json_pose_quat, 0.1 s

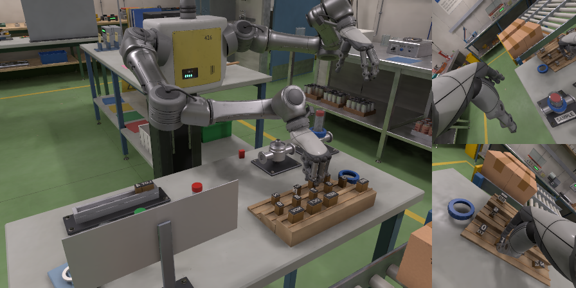R 740 1 41, 0 0 -100, 100 -5 0, 6, tips 16 34 134, 17 66 136, 7 47 80, -11 43 71. L 598 312 272, 0 0 -100, -100 0 0, 104, tips 9 10 133, 25 -112 135, 7 -113 135, -11 -113 131. Base. Camera 1262 -680 548, -75 50 -44, 56 83 -1
{"right": {"position": [0.740, 0.001, 0.041], "rotation": [0.000, 0.723, 0.690, -0.002], "gripper": 0.006, "thumb": [0.016, 0.034, 0.134], "index": [0.017, 0.066, 0.136], "middle": [0.007, 0.047, 0.080], "ring": [-0.011, 0.043, 0.071]}, "left": {"position": [0.598, 0.312, 0.272], "rotation": [0.001, 0.707, -0.707, 0.000], "gripper": 0.104, "thumb": [0.009, 0.010, 0.133], "index": [0.025, -0.112, 0.135], "middle": [0.007, -0.113, 0.135], "ring": [-0.011, -0.113, 0.131]}, "base": [0.000, 0.000, 0.000]}

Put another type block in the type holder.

{"right": {"gripper": 0.000, "thumb": [0.017, 0.045, 0.131], "index": [0.019, 0.055, 0.132], "middle": [0.007, 0.047, 0.077], "ring": [-0.011, 0.043, 0.068]}}
